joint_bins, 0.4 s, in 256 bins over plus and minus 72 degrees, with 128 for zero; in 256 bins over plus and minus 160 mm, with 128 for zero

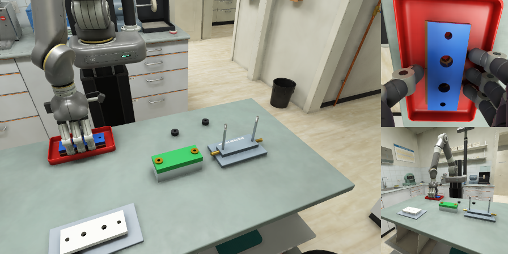R joints 11 28 -8 133 9 21 -38, 429 -117 31, 3 0 -100, 100 1 3, 60, tips 0 -42 175, 30 42 178, 0 41 178, -30 41 178. Torso joints 837. Base. Camera 1121 -7 545, -74 30 -60, 36 93 2

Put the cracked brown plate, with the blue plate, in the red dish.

127 126 127 128 127 130 128 120 128 127 128 128 128 128 128 128 128 128 129 128 128 128 128 128
